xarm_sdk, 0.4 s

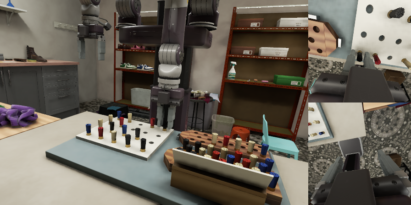R 317 -201 248, 0 0 -100, 0 -100 0, 94. L 381 172 51, 1 0 -100, 1 -100 0, 25. Base. Camera 915 362 270, -88 -39 -25, -42 91 6
right.set_servo_cartesian([317.4, -201.2, 248.4, 180.0, 0.1, 0.0])
right.set_gripper_position(850)
left.set_servo_cartesian([380.6, 171.6, 51.3, 180.0, -0.4, 0.7])
left.set_gripper_position(226)
base.move(0.0, 0.0, 0.0)

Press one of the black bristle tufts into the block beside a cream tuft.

right.set_servo_cartesian([317.7, -201.4, 248.3, 179.9, 0.1, 0.0])
left.set_servo_cartesian([381.3, 171.4, 51.8, 180.0, -0.4, 0.6])
left.set_gripper_position(0)
